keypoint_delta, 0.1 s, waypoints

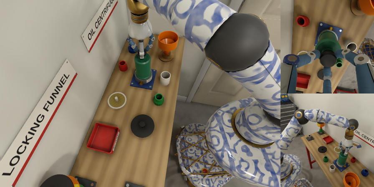R -20 465 484, -1 100 0, 89 0 -46, 38, tips 0 -26 146, 24 14 147, -23 13 147. Base. Camera 665, -5 86 50, 100 6 0

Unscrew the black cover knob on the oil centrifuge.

R500500500515500492484500507t500507497i489494495m511494495 B500501500
